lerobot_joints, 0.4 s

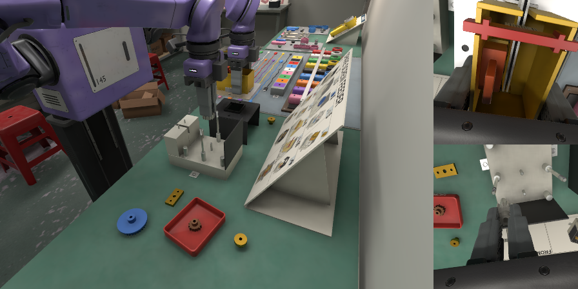R joints 125 26 65 97 -30 -97 90, 482 -72 974, -1 0 -100, 0 100 0, 12. L joints 147 19 33 103 -17 -72 61, 485 141 946, 0 0 -100, 0 100 0, 64. Torso joints 661. Base. Camera 729 -513 1244, -37 71 -60, 90 43 -5
{"right_j1.pos": 125.5, "right_j2.pos": 26.2, "right_j3.pos": 65.3, "right_j4.pos": 96.7, "right_j5.pos": -29.5, "right_j6.pos": -96.9, "right_j7.pos": 90.4, "right_grip.pos": 13, "left_j1.pos": 147.0, "left_j2.pos": 19.0, "left_j3.pos": 32.7, "left_j4.pos": 103.3, "left_j5.pos": -16.9, "left_j6.pos": -72.0, "left_j7.pos": 60.8, "left_grip.pos": 68, "t1.pos": 660.7, "forward.pos": 0.0, "left.pos": 0.0, "turn_left.pos": 0.0}

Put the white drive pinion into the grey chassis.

{"right_j1.pos": 118.6, "right_j2.pos": 19.0, "right_j3.pos": 65.0, "right_j4.pos": 89.3, "right_j5.pos": -34.9, "right_j6.pos": -91.8, "right_j7.pos": 88.5, "right_grip.pos": 0, "left_j1.pos": 147.0, "left_j2.pos": 19.0, "left_j3.pos": 32.7, "left_j4.pos": 103.1, "left_j5.pos": -16.6, "left_j6.pos": -72.3, "left_j7.pos": 60.8, "left_grip.pos": 58, "t1.pos": 661.1, "forward.pos": 0.0, "left.pos": 0.0, "turn_left.pos": 0.0}
